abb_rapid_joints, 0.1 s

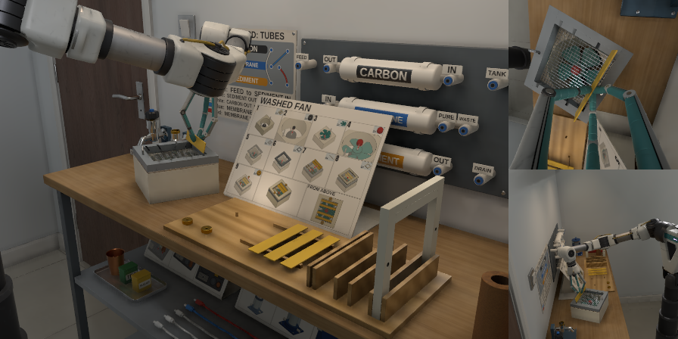R joints 64 40 -55 68 -105 102 -115, 589 -232 140, -14 15 -98, 72 -66 -21, 0, tips 0 -10 198, 4 1 199, -4 1 199. Torso joints 479. Base. Camera -600 -951 513, 86 39 -32, 41 -91 -1
MoveAbsJ [63.5,39.6,-55.2,67.8,-104.5,101.8,-115.3], vmax, fine, tool0;
g_MoveTo 0.0;
Set_thumb [0.0,-10.1,198.1];
Set_index [3.8,1.0,198.9];
Set_middle [-4.1,1.2,199.3];
Set_torso [479.3];
Set_base [0.0,0.0,0.0];

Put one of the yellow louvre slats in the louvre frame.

MoveAbsJ [63.4,39.5,-55.3,67.7,-104.6,101.6,-115.3], vmax, fine, tool0;
g_MoveTo 8.1;
Set_thumb [0.0,0.9,194.3];
Set_index [-13.2,-7.2,190.7];
Set_middle [13.7,-7.6,191.2];
